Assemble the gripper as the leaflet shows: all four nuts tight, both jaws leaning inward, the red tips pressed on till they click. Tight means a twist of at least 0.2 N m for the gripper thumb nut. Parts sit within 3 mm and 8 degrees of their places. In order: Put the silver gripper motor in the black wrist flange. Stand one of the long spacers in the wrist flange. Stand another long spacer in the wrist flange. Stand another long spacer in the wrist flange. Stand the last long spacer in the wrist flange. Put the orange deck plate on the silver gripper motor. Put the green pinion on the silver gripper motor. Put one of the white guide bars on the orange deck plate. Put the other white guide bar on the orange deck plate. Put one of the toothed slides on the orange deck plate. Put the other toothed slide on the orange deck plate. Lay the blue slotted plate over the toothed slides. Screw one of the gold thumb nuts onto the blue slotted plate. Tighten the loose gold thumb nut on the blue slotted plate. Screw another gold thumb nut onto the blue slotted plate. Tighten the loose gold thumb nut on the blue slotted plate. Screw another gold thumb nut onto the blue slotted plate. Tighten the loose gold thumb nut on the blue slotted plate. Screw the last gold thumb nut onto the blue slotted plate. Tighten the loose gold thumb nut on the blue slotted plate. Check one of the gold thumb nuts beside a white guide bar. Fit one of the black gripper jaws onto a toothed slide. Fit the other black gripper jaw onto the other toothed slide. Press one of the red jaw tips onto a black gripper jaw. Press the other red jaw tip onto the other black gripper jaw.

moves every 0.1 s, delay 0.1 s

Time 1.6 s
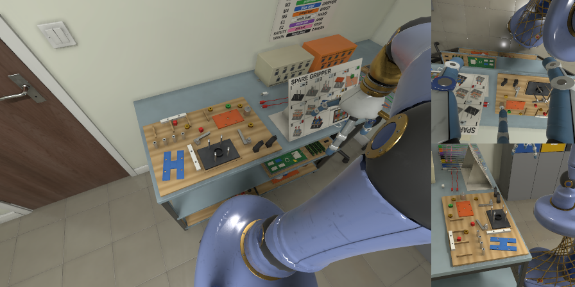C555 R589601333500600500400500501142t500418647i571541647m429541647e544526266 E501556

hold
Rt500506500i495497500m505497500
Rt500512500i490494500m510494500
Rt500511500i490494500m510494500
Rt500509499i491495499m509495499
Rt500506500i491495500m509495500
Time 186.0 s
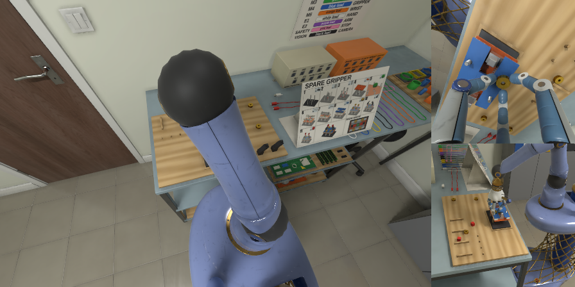C557 R498652359500600500451500587029t500478647i519511646m480511647e497536297 E485557

R501499500500447500500
R500500500500446500500
R500500500500447500500e510498503
R500500500500447500500
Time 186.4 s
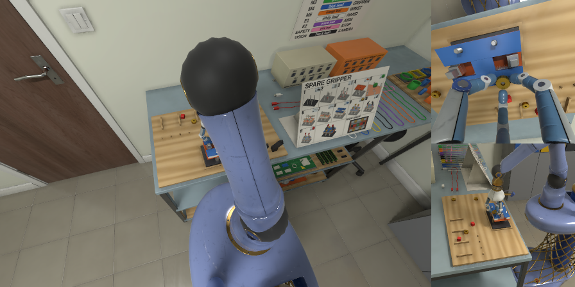C557 R498652359500600500403500524029t500478647i519511646m480511647e503534299 E485557

R500499500500447500500
R500500500500449500500
R500503500500456500500
R500505500500466500500
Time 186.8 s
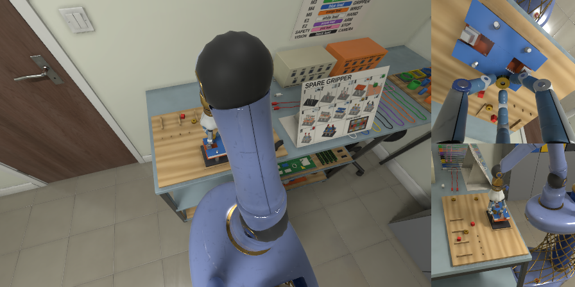C557 R498652359500600500413500450029t500478647i519511646m480511647e508534301 E485557

R500503500500481500500
hold
hold
Rt500503500i498499500m503499500
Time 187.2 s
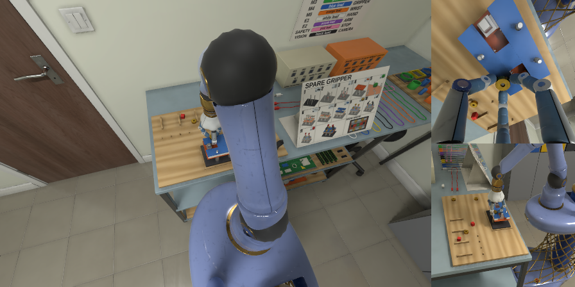C557 R498653359500600500423500437029t500478647i519511646m480511647e509534302 E485557

Rt500505500i496498500m505498500
Rt500505500m505497500
Rt500501500i496498500m505497500
Rt500503499i497499499m503498498
Rt500508496i491495495m510494494
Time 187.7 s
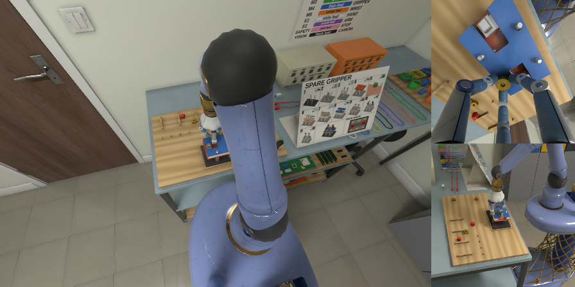C557 R498653359500600500423500437021t500481647i516509647m484509647e509534302 E485557

Rt500514493i485491491m516491490
Rt500515493i483490490m518490490
R500500500500502500500m517490490
R500500500500514500500
R500499500500528500500e492501497
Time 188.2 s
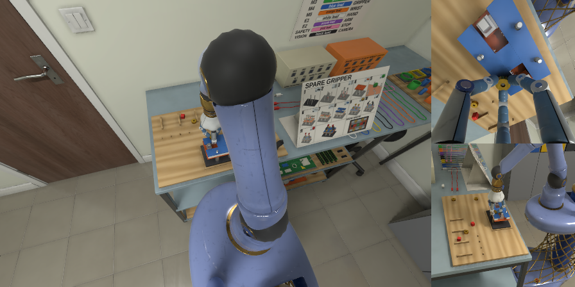C557 R498653359500600500420500440019t500482646i515509646m485509646e508534302 E485557

R500499499500542500500
R500500499500552500500
R500500499500555500500
R500500499500555500500e486503496
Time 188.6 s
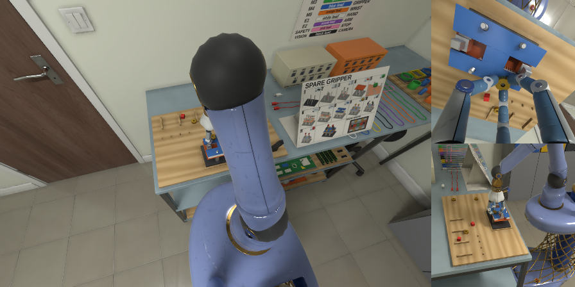C557 R498653359500600500400500503019t500482646i515509646m486509646e504535300 E485557

R500500499500556500500
R500500499500557500500
R500499499500556500500e483506495
R500500499500557500500
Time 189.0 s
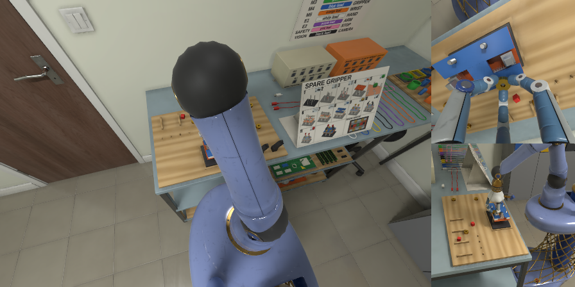C557 R498653359500600500436500577019t500482646i515509646m485509646e497537298 E485557

R499500499500556500500
R500500499500556500500e480509495
R500500499500555500500
R499500499500555500500e478512494
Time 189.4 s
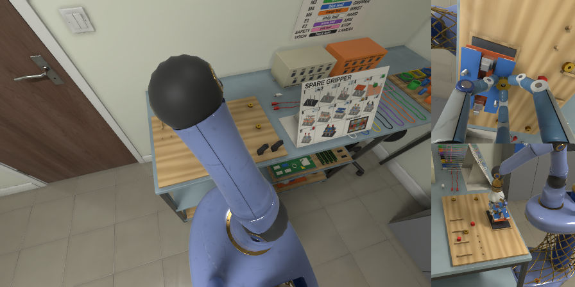C557 R498653359501600500517500599019t500483646i515509646m486510646e488540296 E485557

R500500500500556500500i484489490m516488490
R499499500500555500500
R499499500500547500500e480513496
R500500500500537500500
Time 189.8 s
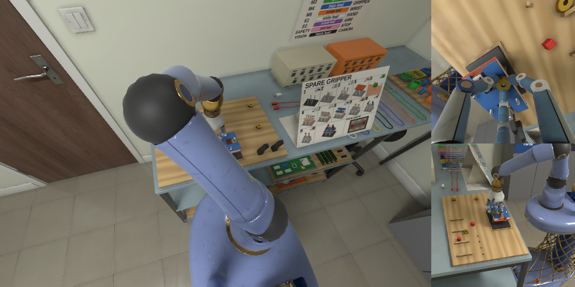C557 R498653359501600500584500555019t500483646i516508646m486510646e479546294 E485557

R500500500500524500500i482492490m514486490
R500499500500513500500
R500499500500509500500t500512494i483494491m511486492
R500500500500508500500t500513494i481493491m513484491
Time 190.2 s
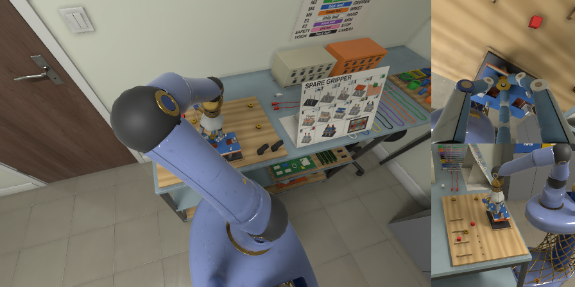C557 R498653359500600500597500525019t500483646i517507646m487511646e476548293 E485557

R500500500500508500500
R500499500500508500500i481494490
R499499500500509500500m512484490
R499500500500509500500e493506498
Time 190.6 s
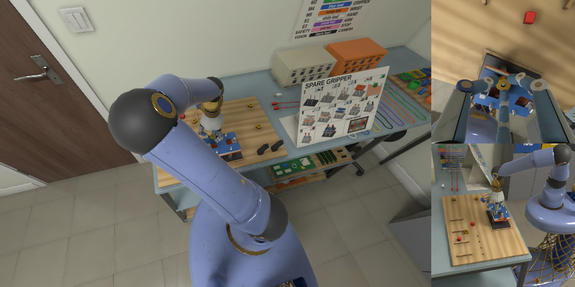C557 R498653359500600500599500513019t500483646i516507646m487511646e475549293 E485557

R500500500500509500500
R500499500500509500500
R500499500500508500500
R499500500500508500500i481495490m512483490
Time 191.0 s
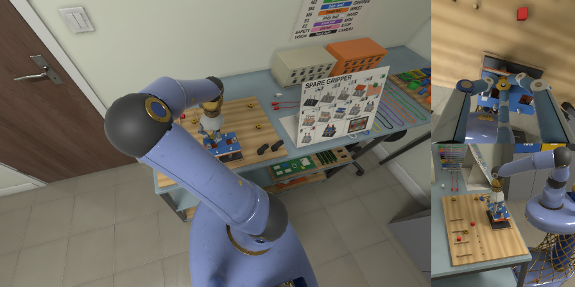C557 R498653360500600500600500500019t500482646i516507646m486510646e473551293 E485557

R499500500500509500500
R500499500500509500500
R500499500500509500500
R500500500500509500500i480496490m511482490
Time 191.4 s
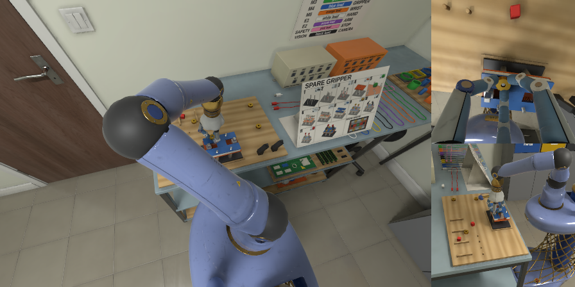C557 R498653360500600500599500487019t500483646i516507646m486510646e472552293 E485557

R500500499500509500500
R499499499500509500500
R499499500500509500500
R500500500500508500500
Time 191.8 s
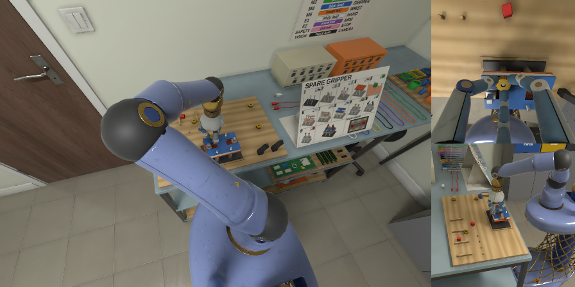C557 R498653359500600500597500474019t500483646i516507646m486510646e470554292 E485557

R500500499500505500500t501513493i480497490m511481490
hold
hold
R499499500500505500500t501514493m510480490
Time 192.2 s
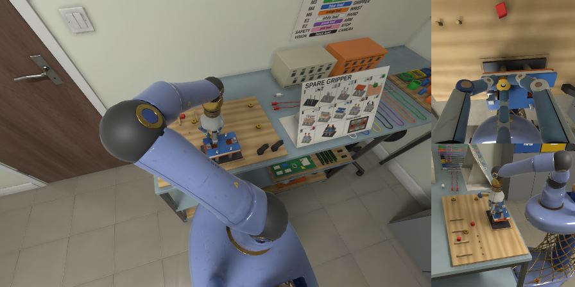C557 R498653359500600500595500469019t500482646i516507646m486510646e470554292 E485557

R499499500500508500500
R500499499500509500500
R500499499500510500500
R500500500500510500500t501513494i479498490m513485490
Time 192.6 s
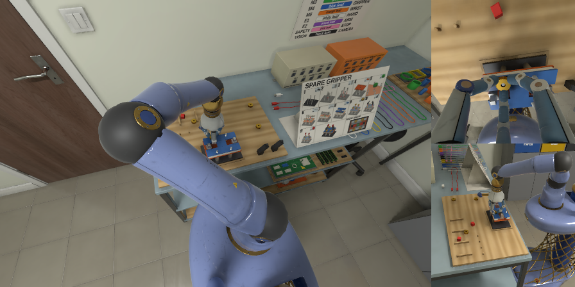C557 R498653360500600500591500459019t500483646i517508646m483504646e469555292 E485557

R501499499500510499500t501512494m515495493
R502499498500510499500t501511495i479496490m513504497e494506498
R502499498500509500500t501511495m514506497
R502499498500509500500
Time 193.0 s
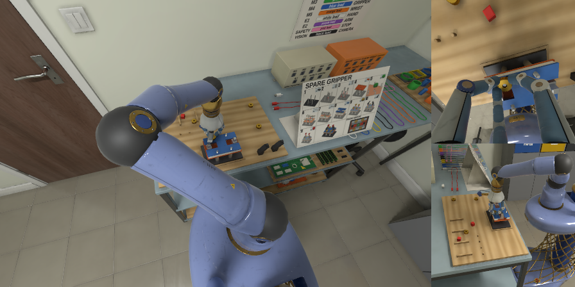C557 R498653360501600500584500446017t500485645i517508646m484497644e467557292 E485557

R503500498499510500500t501510495i478496489m516505495
R503500498499510500500
R503500498500510500500t501509495i477496489m517505494
R503500498500510500500
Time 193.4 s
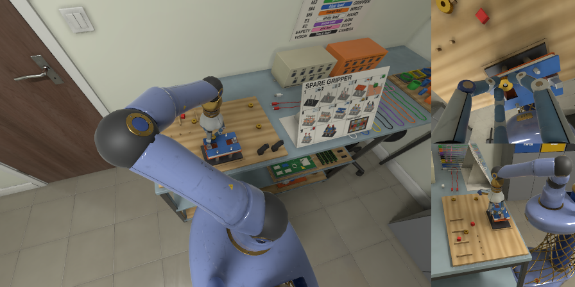C557 R497653360500600500576500435017t500486645i519507646m485500645e466558292 E485557

R503500498500510500500t501508496
R504500498500509499500
R504500498499509499500t501507496i475498488m518503493
R503500498499510500500
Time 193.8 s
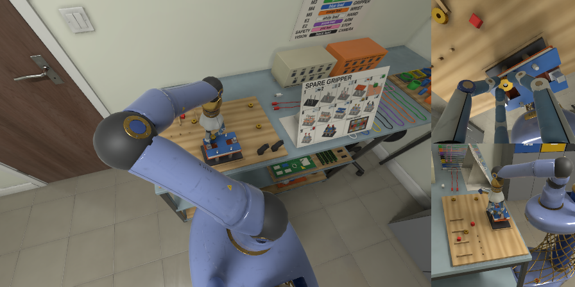C557 R498653360501600501567500426017t500486645i519505646m485502645e465560292 E485557

R503500498500510500500t501506497m519503493
R503500497500510500500e495506499
R504500497500509499500t501505497i474500488
R504500498500509499500t501505497i473501488m519502492
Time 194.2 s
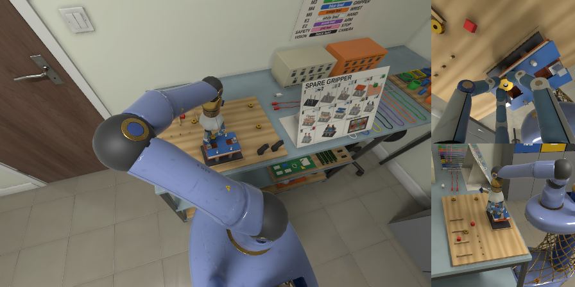C557 R497653360500600500556500417017t500486645i520504646m485504645e464562291 E485557

R503500497499510500500t501505498
R503500497499510500500t501505498
R503500497500509499500t501505498i473502488
R503500497500509499500t501505498
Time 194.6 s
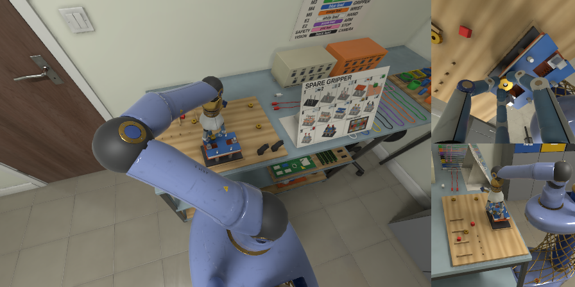C557 R498653360500600500544500410018t500485645i520504646m485505645e463563291 E485557

R503500497499509500500t501505498
R503500497499509500500t501505498i474502489
R502500497500510499500t501505498m520500492
R502500497500510499500t501505497i475503489
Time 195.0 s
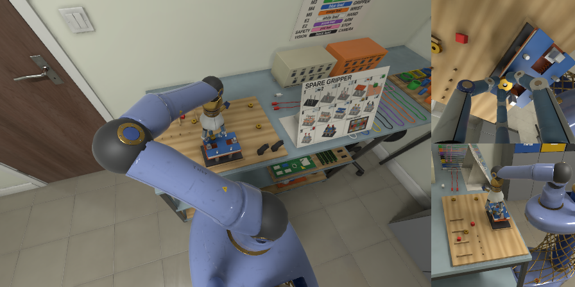C557 R498653360500600500531500405018t500485645i519503645m484506646e462565291 E485557

R502501497500509500500t501505497m520498491
Rt501505497
R502500496t501505498m519497491
R502500496499501499500t501505498
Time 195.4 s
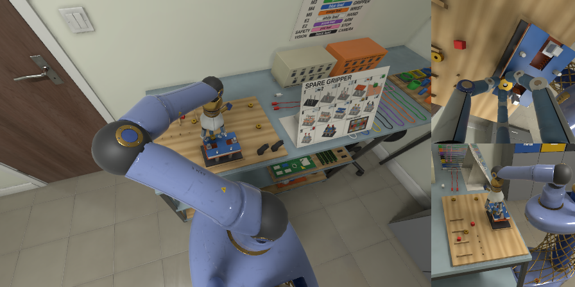C557 R498653360500600501522501402017t500485645i519502645m485507646e461565291 E485557

Rt501505498
Rt501505498
Rt501504499i481501493m514496494
Rt500501499i494500498m505499498
Rt500499500i500501500m500501500
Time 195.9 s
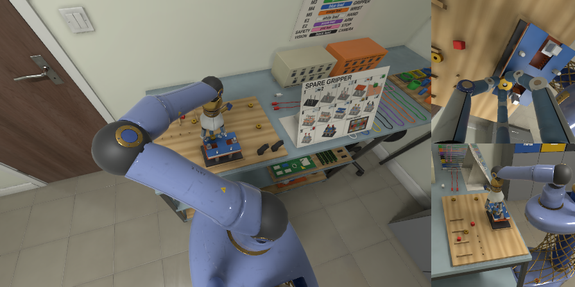C557 R498653360500600500521500402019t500484646i520500645m485507646e461565292 E485557

Ri501502500m499502500
Rt500499499i501503500m499502500
Rt500499499i501503500m498502500
Ri501503500
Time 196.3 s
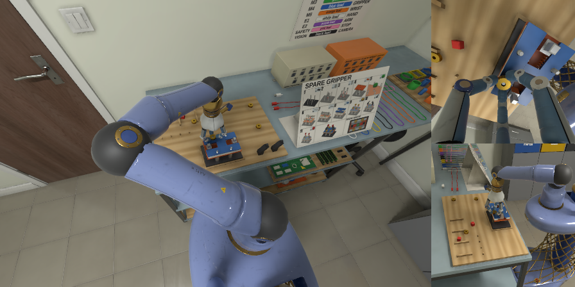C557 R498653359501600500521500402024t500480645i522502645m483508646e461565292 E485557

hold
Ri500501500
R500497500i500499500
R500494500
R500489500t500502499
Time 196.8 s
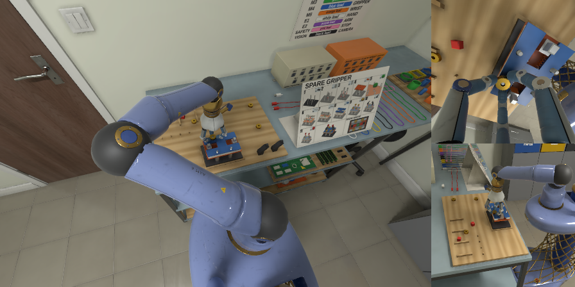C557 R498652359501600500521500402026t500480645i522503645m482509646e461565291 E485557

R500486500
R501488500t500499501i499503501m499501500
R500493500t500497501i498506501m499502500
R500496501t500497501i498506501
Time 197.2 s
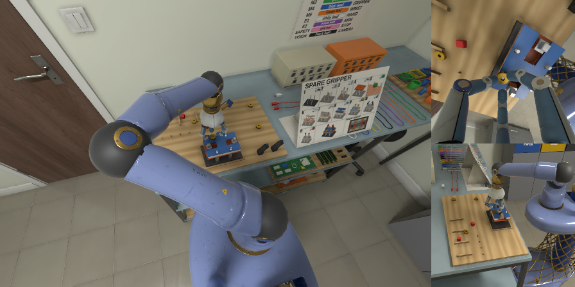C557 R498647359501600500521500402026t500481645i522505646m481509646e462563290 E485557

Rt500498501i499505501
R500499500
Ri500502500e498503500
Rt500499500
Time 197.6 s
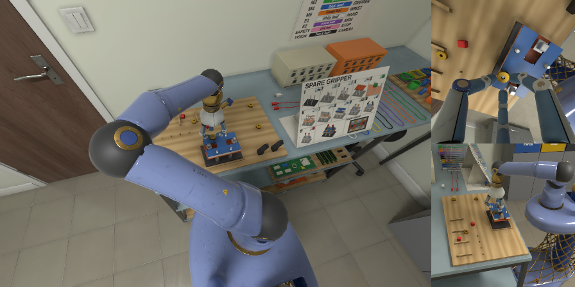C557 R498647360501600500521500402028t500478646i520510647m481511646e462563290 E485557

hold
R501500500500499500500t500497500i502502500m497502500
R502500501500497500500t500496500i503502500
R503500502500494500500
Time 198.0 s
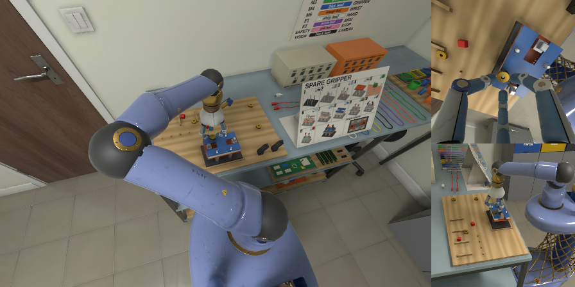C557 R498647360501600500522500403032t500476646i521512646m479512646e462563290 E485557

R506500503500487500500
R510500505500481500500
R513500507500474500500
R516500508500468500500
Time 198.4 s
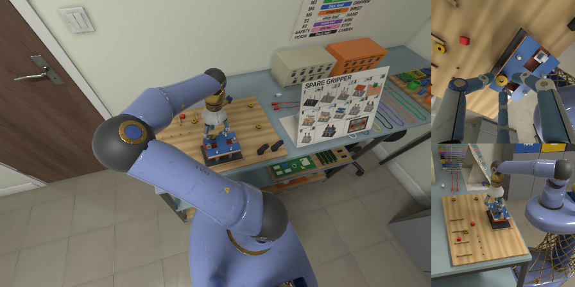C557 R501647361501600500544499410036t500473646i523513646m478513646e466559294 E485557

R517499509501465500500e517486513
R518499510501463500500e518487513
R518500509500463500500e519487514
R518500509500463500500e520487514
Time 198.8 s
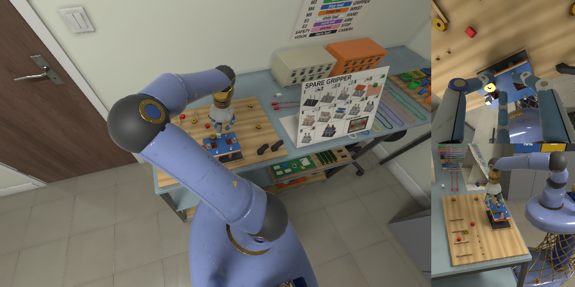C557 R509647366501600500584500446036t500473646i523513646m478513646e474553300 E485557

R518499510501463500500e521487513
R518499510501464500500e522488512
R519500509500463500500e522489513
R518500509500463500500e521491512
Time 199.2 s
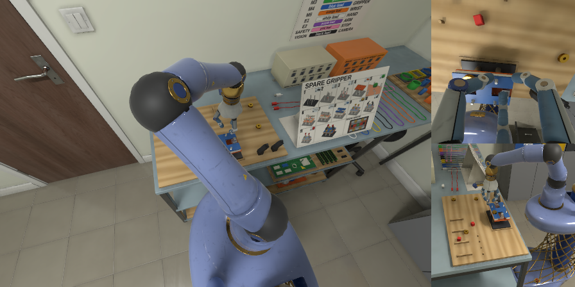C557 R517647370500600500600500499036t500473646i523513646m478513646e484548306 E485557

R518499510501463500500e521492511
R518499510501463500500
R518500509500463500500
R518500509500463500500
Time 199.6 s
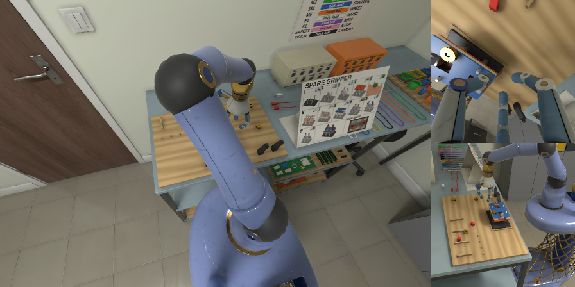C557 R525647374500600500585500553036t500473646i523513646m478513646e493545311 E485557

R518500510501463500500
R518499510501463500500
R518499509500463500500e517499510
R518500509500463500500
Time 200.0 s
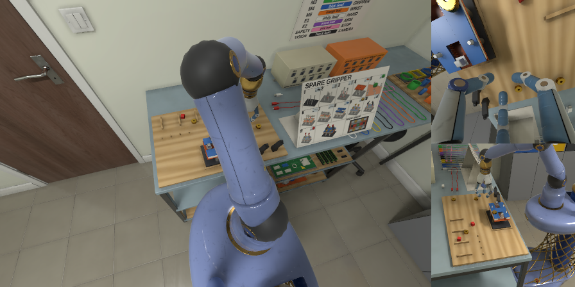C557 R532647378499600500543500590036t500473646i523513646m478513646e502543316 E485557

R518501509500463500500
R518500510501464500500
R518501510501464500500
R518504509500463500500
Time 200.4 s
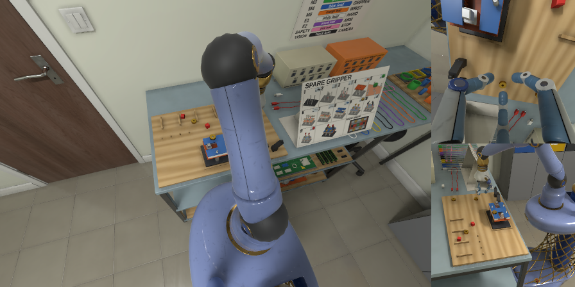C557 R540647383499600500488500599036t500473646i523513646m478513646e511543320 E485557

R519510509500463499500
R518516509501463500500e514508515
R517521509501463500500
R516523509501466500500
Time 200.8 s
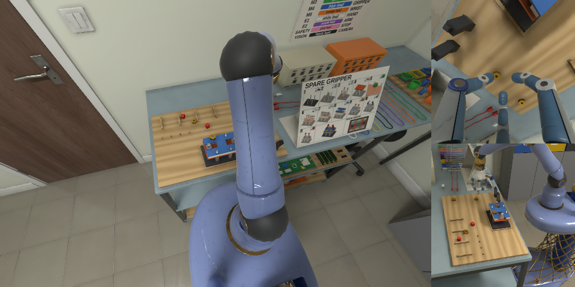C557 R548653387499600499436500577036t500473646i523513646m478513646e518547327 E485557

R514521508501472500500
R511518505501478500500
R507511503501485500500
R504505502500492500500
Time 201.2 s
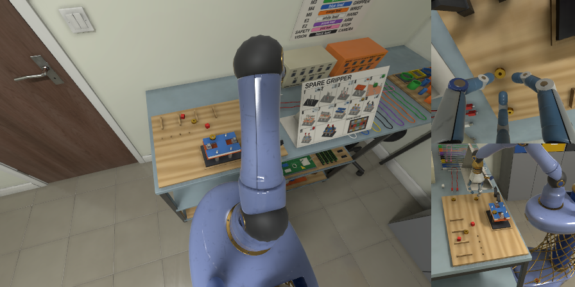C557 R554662390499600500411499546036t500473646i523513646m478513646e524550332 E485557

R502502501500496499500
hold
hold
hold
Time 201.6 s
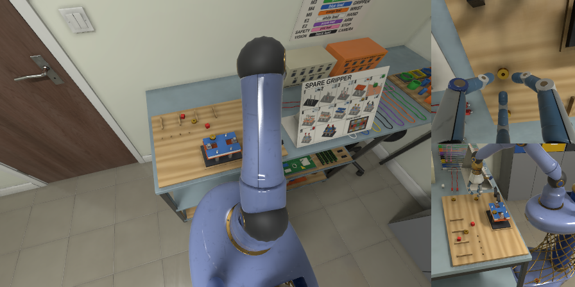C557 R555663390500600500409500541036t500473646i523513646m478513646e524551332 E485557

R500504500
R500509500
R500513500
R500515499
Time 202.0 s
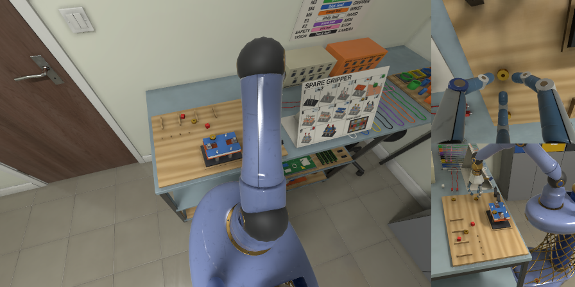C557 R554665390500600500409500541036t500473646i523513646m478513646e524552334 E485557

R500515499
R500514500
R500510500
R500506500
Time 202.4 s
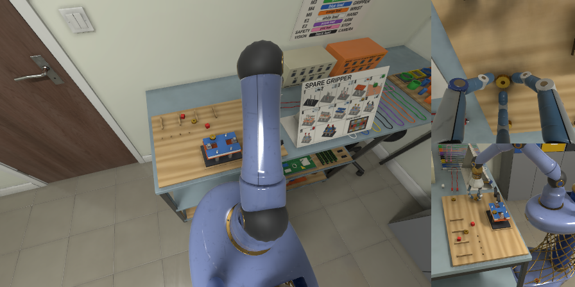C557 R554672390500600499409500541036t500473646i523513646m478513646e525555336 E485557

R500502500
R500500500500499500500
hold
hold
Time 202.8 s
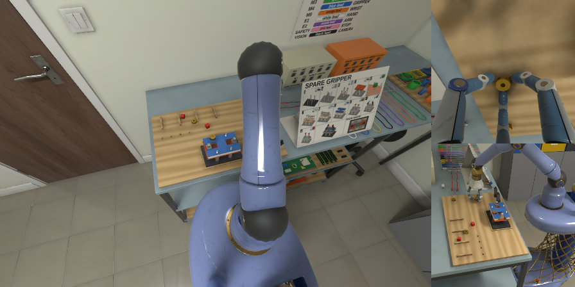C557 R554673390500600500409500540036t500473646i523513646m478513646e525555337 E485557

R500500500t500504500i496498500m503498500
hold
Rt500504500i496498500m503498500
Rt500504500i496498500m504498500
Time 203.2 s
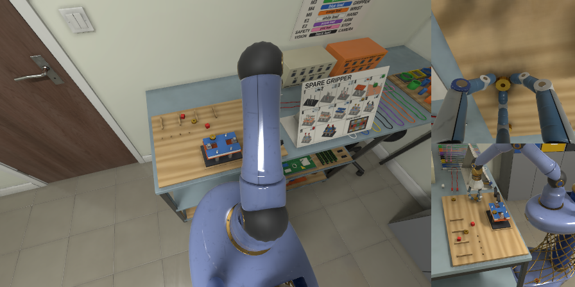C557 R554673390500600500409500540029t500477646i519511647m480511646e525555337 E485557

Rt500504500i496498500
Rt500504500i496497500m504498500
Rt500505500i496497500m504498500
Rt500501500i499499500m500500501
Rt500505497i493496496m506497497
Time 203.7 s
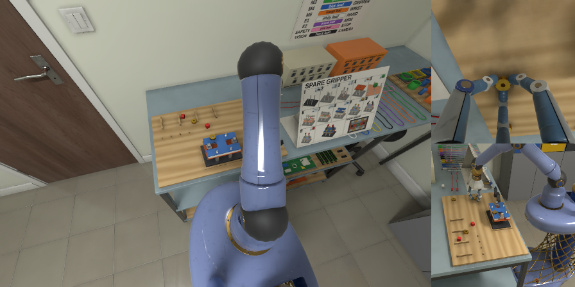C557 R554673390500600500409500540022t500481647i516510648m483510647e525555337 E485557

Rt500510495i487492492m512493493
Rt500513494i483490490m516491491
hold
R500498500
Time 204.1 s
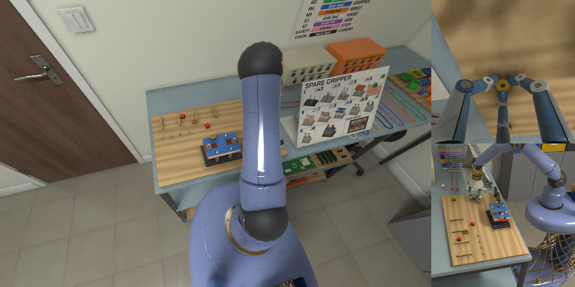C557 R554673390500600500409500540019t500482646i515509646m485509646e525555337 E485557

R500494500t500510495i487492493m512493493
R500488500t500508496i490493494m510495495
R499480499
R496473497500496500500e494486486
